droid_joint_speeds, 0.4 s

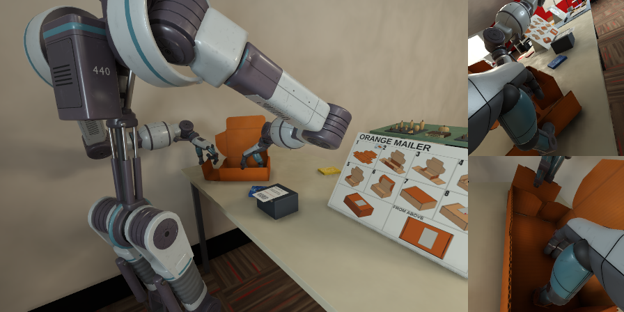R joints 54 35 -71 85 81 -50 -43, 629 -38 22, 2 1 -100, 18 98 1, 77, tips 21 8 153, 30 104 154, 6 105 154. L joints 29 41 -33 93 96 -73 -74, 543 174 69, -3 -26 -97, 5 96 -26, 33, tips 22 -21 138, 24 -96 140, 8 -55 93. Torso joints 571. Base. Camera -433 -581 481, 81 50 -29, 50 -86 -9

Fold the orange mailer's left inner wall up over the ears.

[0.00, 0.00, 0.00, 0.00, 0.00, 0.00, 0.00, 0.38, 0.000, 0.000, 0.000, 0.000, 0.000, 0.000, 0.000, 0.000, 0.000, -0.01, -0.01, 0.02, 0.22, -0.20, 0.24, 0.47, 0.72, 0.002, 0.004, 0.000, 0.000, 0.000, 0.000, 0.000, 0.000, 0.000, 0.000, 0.000, 0.000, 0.000]
